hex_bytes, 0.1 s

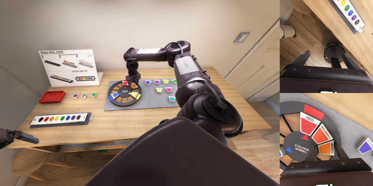R -50 578 556, 0 100 0, 83 0 56, 61. L -446 395 46, 0 100 0, 72 0 69, 110. Base. Head -44 50. Camera 622, 0 77 64, 100 0 0

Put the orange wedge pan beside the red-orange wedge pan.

7FB8007CC80080080071F800800800800800800000800800800800800
